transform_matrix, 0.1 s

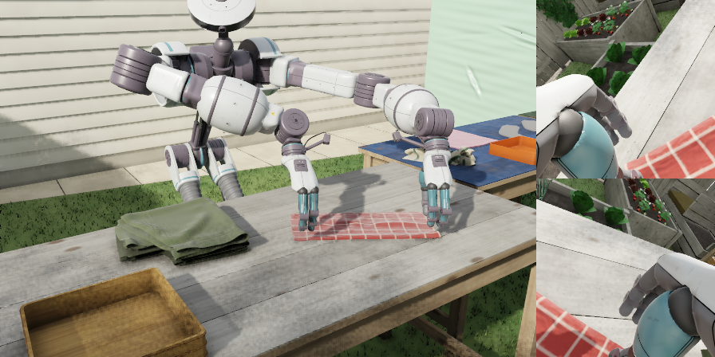R 859 -125 863, 0 0 -100, 90 -44 0, 45, tips 22 25 153, 30 91 155, 6 91 155. L 1023 162 866, 0 0 -100, -84 54 0, 45, tips 21 -25 153, 30 -91 155, 6 -91 155. Base. Camera 1803 -798 1383, -81 48 -33, 52 86 -2
right matrix: 0.436 0.900 0.000 0.859 0.900 -0.436 0.003 -0.125 0.003 -0.001 -1.000 0.863; gripper: 0.045; thumb: 0.022 0.025 0.153; index: 0.030 0.091 0.155; middle: 0.006 0.091 0.155
left matrix: -0.539 -0.843 -0.004 1.023 -0.843 0.539 0.001 0.162 0.001 0.004 -1.000 0.866; gripper: 0.045; thumb: 0.021 -0.025 0.153; index: 0.030 -0.091 0.155; middle: 0.006 -0.091 0.155
base: 0.000 0.000 0.000

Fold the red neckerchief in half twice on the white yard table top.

right matrix: 0.437 0.900 -0.001 0.850 0.900 -0.437 0.003 -0.121 0.002 -0.002 -1.000 0.898; thumb: 0.021 0.025 0.153; index: 0.030 0.091 0.154; middle: 0.006 0.091 0.154
left matrix: -0.539 -0.842 -0.005 1.014 -0.842 0.539 0.001 0.167 0.002 0.005 -1.000 0.901; middle: 0.006 -0.091 0.154
